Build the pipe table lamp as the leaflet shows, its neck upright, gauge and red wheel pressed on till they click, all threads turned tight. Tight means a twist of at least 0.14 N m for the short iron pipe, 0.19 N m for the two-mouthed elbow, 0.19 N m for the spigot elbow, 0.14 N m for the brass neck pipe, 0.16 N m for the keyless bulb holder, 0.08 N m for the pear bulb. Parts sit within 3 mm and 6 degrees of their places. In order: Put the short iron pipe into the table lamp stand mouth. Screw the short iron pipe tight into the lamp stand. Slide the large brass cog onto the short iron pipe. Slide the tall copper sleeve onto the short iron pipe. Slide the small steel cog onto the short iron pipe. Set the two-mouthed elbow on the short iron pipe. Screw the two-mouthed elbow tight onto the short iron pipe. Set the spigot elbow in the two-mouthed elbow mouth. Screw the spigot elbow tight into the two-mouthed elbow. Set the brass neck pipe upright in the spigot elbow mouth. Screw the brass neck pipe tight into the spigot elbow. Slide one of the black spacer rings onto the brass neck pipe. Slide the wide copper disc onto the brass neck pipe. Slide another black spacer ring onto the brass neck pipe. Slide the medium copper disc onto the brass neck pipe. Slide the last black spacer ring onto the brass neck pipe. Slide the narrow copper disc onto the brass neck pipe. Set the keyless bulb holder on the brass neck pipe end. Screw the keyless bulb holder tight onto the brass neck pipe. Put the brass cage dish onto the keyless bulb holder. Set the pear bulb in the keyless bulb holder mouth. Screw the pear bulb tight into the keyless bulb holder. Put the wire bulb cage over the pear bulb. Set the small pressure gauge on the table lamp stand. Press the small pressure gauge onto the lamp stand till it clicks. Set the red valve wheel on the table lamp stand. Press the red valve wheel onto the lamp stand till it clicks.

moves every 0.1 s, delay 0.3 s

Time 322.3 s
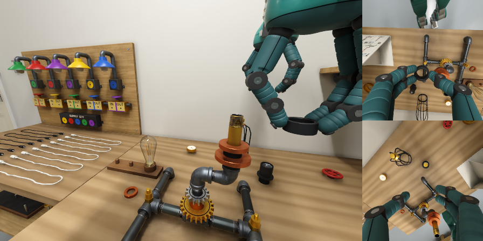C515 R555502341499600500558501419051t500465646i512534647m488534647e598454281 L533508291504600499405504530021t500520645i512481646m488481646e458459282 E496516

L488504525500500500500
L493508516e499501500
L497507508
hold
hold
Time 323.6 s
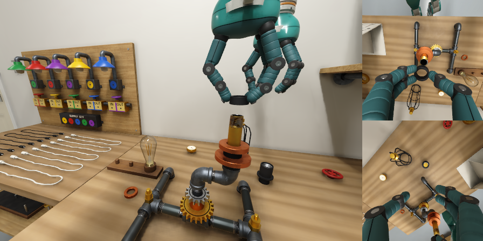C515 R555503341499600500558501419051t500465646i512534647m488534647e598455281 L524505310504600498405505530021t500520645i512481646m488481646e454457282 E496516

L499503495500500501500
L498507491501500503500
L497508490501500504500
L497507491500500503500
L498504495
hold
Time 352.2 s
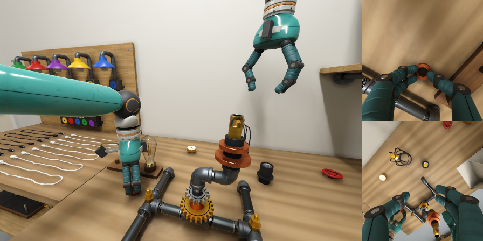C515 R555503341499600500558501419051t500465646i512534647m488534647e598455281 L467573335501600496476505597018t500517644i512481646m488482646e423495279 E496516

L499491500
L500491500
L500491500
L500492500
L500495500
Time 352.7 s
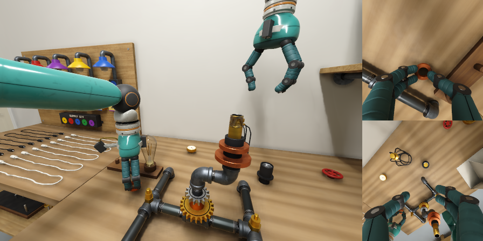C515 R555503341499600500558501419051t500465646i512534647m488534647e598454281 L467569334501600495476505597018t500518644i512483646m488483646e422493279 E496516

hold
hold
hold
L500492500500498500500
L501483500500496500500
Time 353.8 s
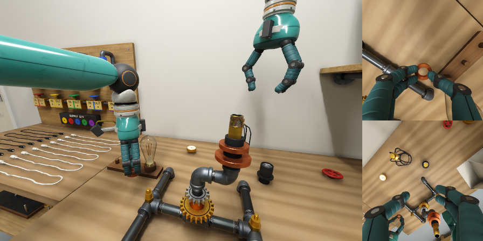C515 R555503341499600500558501419051t500465646i512534647m488534647e598454281 L467556334502600496468504595018t500518644i512483646m488483646e419486280 E496516

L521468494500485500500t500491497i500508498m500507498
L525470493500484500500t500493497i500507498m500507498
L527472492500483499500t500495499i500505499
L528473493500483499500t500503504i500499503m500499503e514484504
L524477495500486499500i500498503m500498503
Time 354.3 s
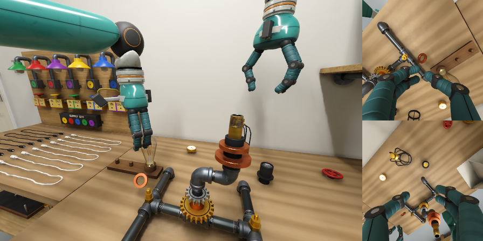C515 R555503341499600500558501419051t500465646i512534647m488534647e598455281 L475537332503600498444504583006t500511642i512488644m488488644e420477281 E496516

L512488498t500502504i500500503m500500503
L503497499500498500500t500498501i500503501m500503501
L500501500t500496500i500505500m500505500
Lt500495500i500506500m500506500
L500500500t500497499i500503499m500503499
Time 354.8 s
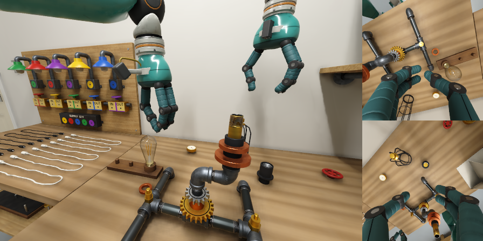C515 R555503341499600500558501419051t500465646i512534647m488534647e598454281 L487524329505600499425504566005t500512645i512489647m488489646e426470283 E496516

L496502495500503500500t500502499i500498499m500498499
L489506488501509500500t500514501i500485501m500485501
L480514481501519501500t500525501i500474501m500474501
L473521474501530501500t500525500i500475500m500475500
L473527475501536501500
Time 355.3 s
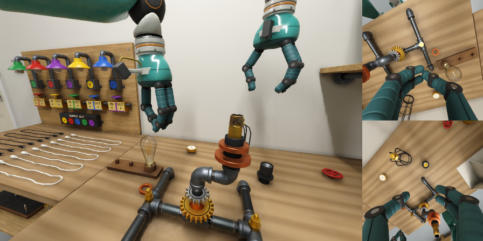C515 R555503341499600500558501419051t500465646i512534647m488534647e598454281 L486525328504600499426504567000t500507645i512495646m488495646e425471283 E496516

L477531481501538501500
L484534494501539501500t500502500
L491537508501540501500e500514499
L498540521501541501500m500499500
L502541530501541501500
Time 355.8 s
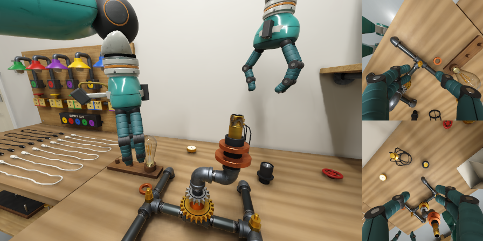C515 R555503341499600500558501419051t500465646i512534647m488534647e598454281 L474537317503600500472501596051t500535645i512467647m488467647e409477277 E496516

L504538532501535501500
L505532530501523501500
L504525525501512501500
L503519518
L502511511
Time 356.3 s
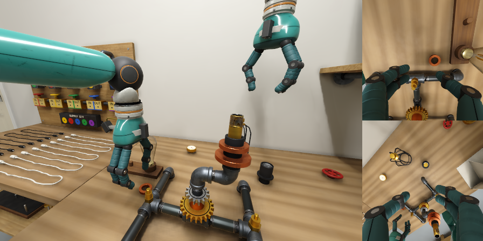C515 R555503341499600500558501419051t500465646i512534647m488534647e598454281 L473557327501600499542500591053t500535645i512466646m488466646e417487279 E496516

hold
L500500501
hold
hold
hold
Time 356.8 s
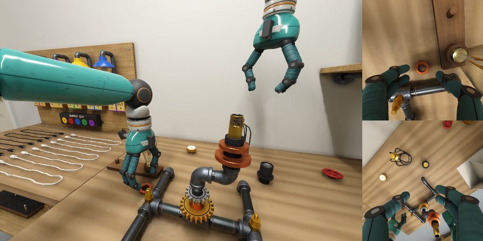C515 R555503341499600500558501419051t500465646i512534647m488534647e598454281 L474566336500600500552500585053t500535645i512466646m488466646e426492281 E496516

hold
L500498501
hold
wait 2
L500508499
L500515499
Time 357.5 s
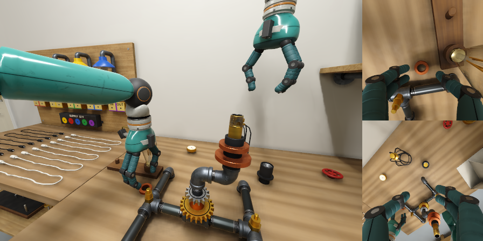C515 R555503341499600500558501419051t500465646i512534647m488534647e598454281 L474566336500600500552500586053t500535645i512466646m488466646e426491281 E496516

L500517499
L501515500
L501513500
L500509500
hold
hold
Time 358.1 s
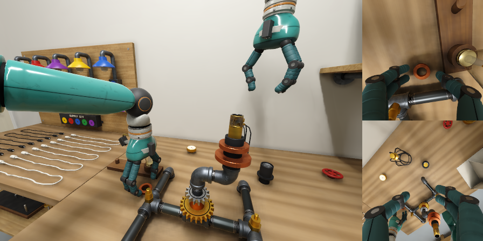C515 R555503341499600500558501419051t500465646i512534647m488534647e598454281 L474572336500600500552500586053t500535645i512466646m488466646e428495280 E496516

hold
L500501500498500501500
L500499501496500502500t500496500i500504500m500504500
L500499500t500495500
Li500505500m500505500
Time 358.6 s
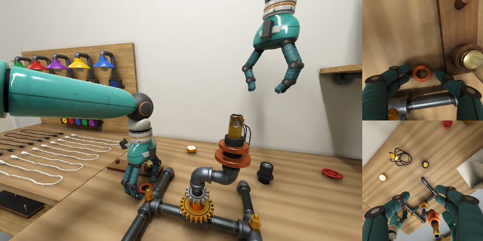C515 R555503341499600500558501419051t500465646i512534647m488534647e598455281 L474574336500600500552500586053t500535645i512466646m488466646e429496280 E496516

Lt500495500i500504500m500505500
Lt500495500i500504500m500504500
Lt500495500i500504500m500504500
Lt500495500i500504500m500504500
Lt500495500i500504500m500504500
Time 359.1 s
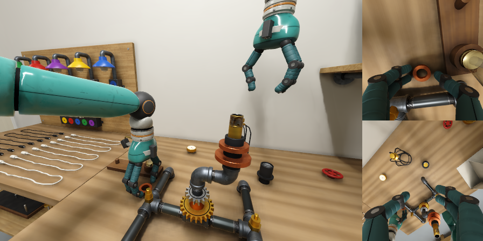C515 R555503341499600500558501419051t500465646i512534647m488534647e598454281 L474573336498600497552504586043t500531645i512471646m488471646e431496281 E496516

Lt500495500i500504500m500504500
Lt500498500i500504500m500504500
Lt500501500i500504500m500499500
Lt500496499i500501500m500502500
Lt500493498i500502499m500504499
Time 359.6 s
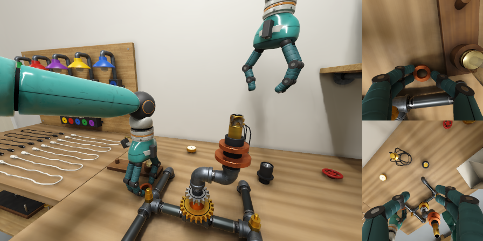C515 R555503341499600500558501419051t500465646i512534647m488534647e598454281 L474573336498600497552504586031t500525646i512477646m488476647e431496281 E496516

hold
Li500504499
hold
Lm500505499
hold
hold
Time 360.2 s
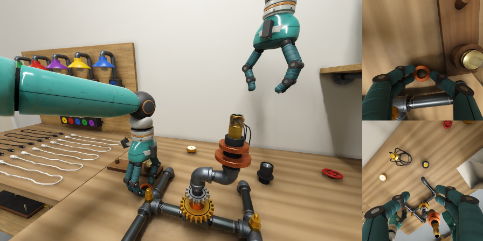C515 R555503341499600500558501419051t500465646i512534647m488534647e598454281 L474573336498600496552504586029t500523645i512477646m488476647e431496281 E496516

hold
L494501495
L487501490i500502500
L483501487e474496496
L482501486
L482501485
L482501485
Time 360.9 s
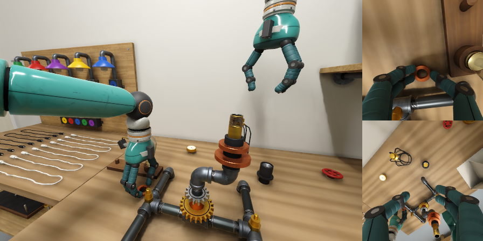C515 R555503341499600500558501419051t500465646i512534647m488534647e598454281 L472573334498600497552504585028t500523645i512479646m488477647e427496280 E496516

L482501486
L482501486
L483501487
L486502489t500496499m500503499
L491502493t500499500i500501500m500501500
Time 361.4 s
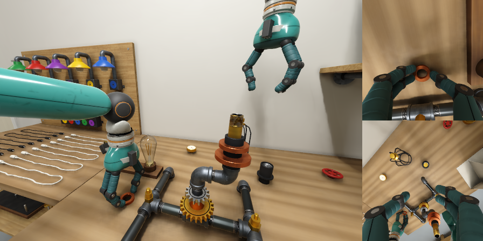C515 R555502341499600500558501419051t500465646i512534647m488534647e598454281 L463573326498600497552504585028t500523645i512479646m488477646e414494277 E496516

Lt500501500i500499500m500499500
Lt500502500i500497500m500497500
Lt500503500i500496500m500496500
Lt500504500i500495500m500495500
Lt500505500i500495500m500496500
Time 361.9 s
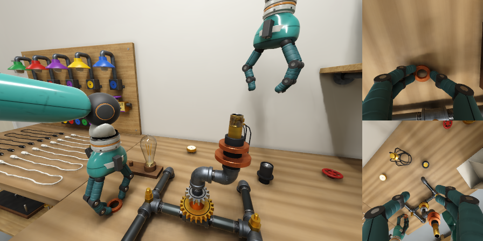C515 R555502341499600500558501419051t500465646i512534647m488534647e598454281 L457573322498600497552504586028t500523645i512479646m488477646e407493274 E496516

Lt500506500i500496500
Lt500505500m500499500
Lt500504500
Li500499500
Lt500501501
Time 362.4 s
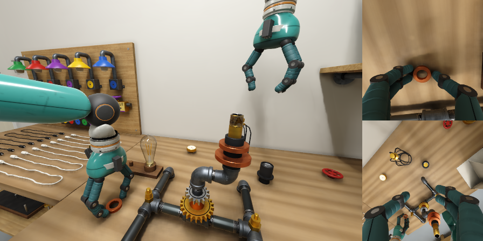C515 R555502341499600500558501419051t500465646i512534647m488534647e598454281 L457573322498600496552504586040t500529645i512473646m488471646e407493274 E496516

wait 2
L500489500
L500478500t500499500
L500474501
L500479499
L500488500t500499500
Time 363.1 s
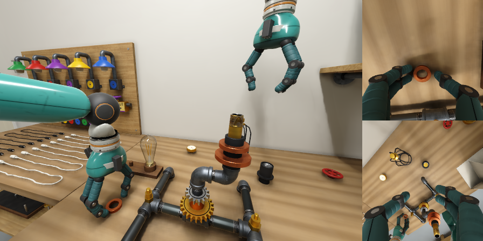C515 R555503341499600500558501419051t500465646i512534647m488534647e598454281 L457572321498600496552504586044t500532646i512471646m488471646e407493274 E496516

Lt500499500
hold
hold
hold
Lt500506502i500493502m500494502
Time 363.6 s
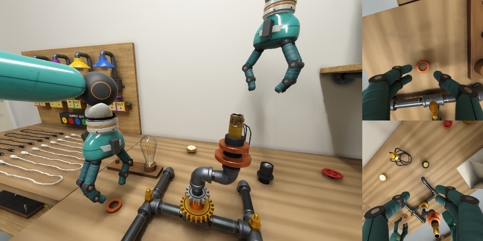C515 R555502341499600500558501419051t500465646i512534647m488534647e598454281 L457563322498600496552504586043t500531646i512471646m488471646e405488274 E496516

Lt500521504i500479504m500479504
Lt500535502i500469502m500468502
Lt500533499i500466499m500466499
Lt500525495i500474496m500474496
hold
Lt500506498
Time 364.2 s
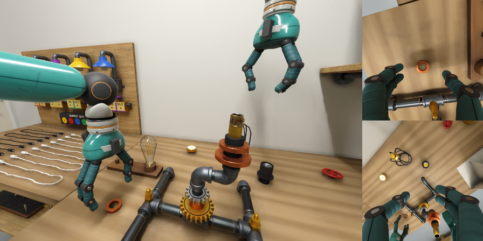C515 R555502341499600500558501419051t500465646i512534647m488534647e598454281 L457563322498600496552504586093t500557650i512447650m488446650e405488274 E496516

hold
hold
Lt500495500i500505500m500504500
Lt500488500i500512500m500512500
Lt500488500i500512500m500512500
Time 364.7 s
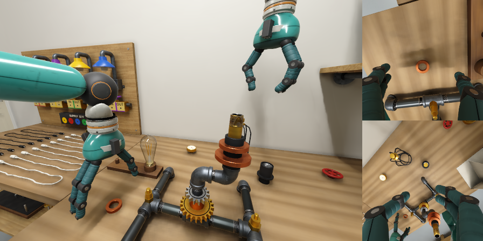C515 R555502341499600500558501419051t500465646i512534647m488534647e598454281 L457563322498600496552504586126t500575645i512427646m488427647e405488274 E496516

Lt500490500i500511500m500511500
Lt500493500i500511500m500511500
Lt500495500i500512500m500511500
Lt500495500i500512500m500511500
Lt500493499i500512495m500511497
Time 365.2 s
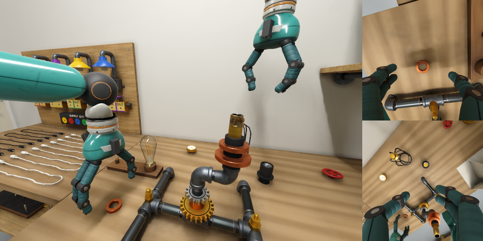C515 R555502341499600500558501419051t500465646i512534647m488534647e598454281 L457563322498600496552504586102t500561646i512442647m488441647e405488274 E496516

Lt500492500i500512491m500511493
Lt500492500i500513485m500512487
Lt500491497i500504493m500509489
Lt500491493i500503493m500504493
Lt500491490m500502495
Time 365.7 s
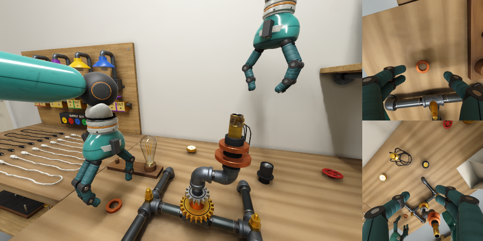C515 R555502341499600500558501419051t500465646i512534647m488534647e598454281 L457563322498600496552504586073t500551646i512462640m488460642e405488274 E496516

Lt500492490i500502497
Lt500496494m500501498
Lt500497496
Lt500498496
Lt500499501i500502499m500502499
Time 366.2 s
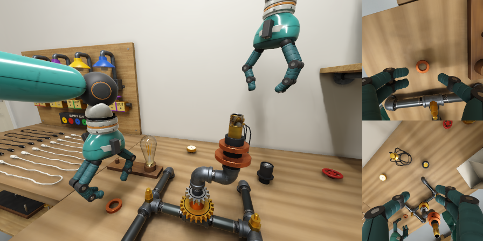C515 R555502341499600500558501419051t500465646i512534647m488534647e598454281 L457563322498600496552504586051t500536635i512468631m488468631e405488274 E496516

Lt500501501i500500499m500501500
Lt500499500
Lt500499498i500499501m500499501
Lt500499498
Lt500499498
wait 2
L501508499501500499500
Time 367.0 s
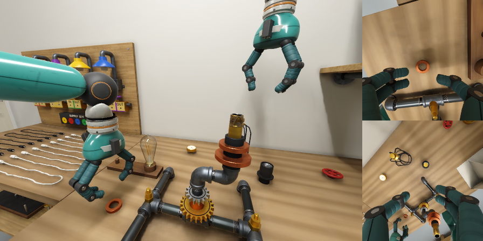C515 R555502341499600500558501419051t500465646i512534647m488534647e598454281 L457563322498600496552504586048t500533630i512468631m488468631e405488274 E496516

L501516499502500499500
L500522499502500499500
L501522499502500499500
L501521499502500499500
L500517500
L499513500
L500509500e502501500
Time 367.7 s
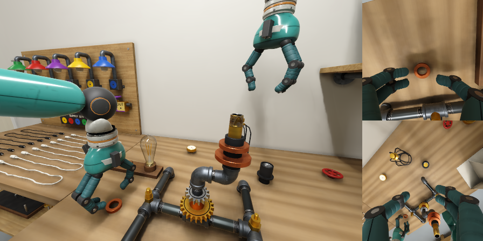C515 R555503341499600500558501419051t500465646i512534647m488534647e598454281 L458571321500600499552501586048t500533630i512468631m488468631e405493273 E496516

L500505500
hold
hold
hold
L500501500
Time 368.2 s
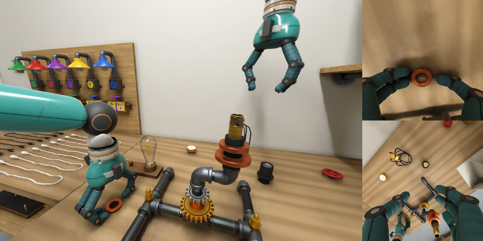C515 R555502341499600500558501419051t500465646i512534647m488534647e598454281 L458578321500600500552500586048t500533630i512468631m488468631e406496273 E496516

L500502500
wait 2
L500501500
L500500500t500497500i500504500m500504500
Lt500496500i500505500m500505500
Li500505500m500505500
Lt500494500i500505500m500505500
Li500505500m500505500
